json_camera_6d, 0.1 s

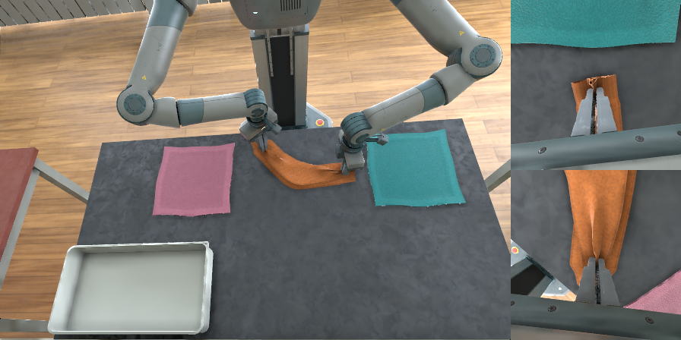R 29 -87 1213, 12 45 89, -77 60 -20, 4. L 313 1 1130, 12 46 88, 11 88 -47, 4. Base. Camera 1056, -12 -45 -89
{"right": {"position": [0.029, -0.087, 1.213], "rotation": [0.621, 0.662, -0.419, -0.775, 0.600, -0.199], "gripper": 0.004}, "left": {"position": [0.313, 0.001, 1.130], "rotation": [0.987, -0.151, -0.056, 0.108, 0.877, -0.469], "gripper": 0.004}, "base": [0.000, 0.000, 0.000]}

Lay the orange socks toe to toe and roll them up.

{"right": {"position": [0.029, -0.086, 1.214], "rotation": [0.622, 0.663, -0.417, -0.774, 0.601, -0.199], "gripper": 0.002}, "left": {"position": [0.313, 0.002, 1.132], "rotation": [0.987, -0.152, -0.056, 0.109, 0.880, -0.463], "gripper": 0.002}, "base": [0.000, 0.000, 0.000]}
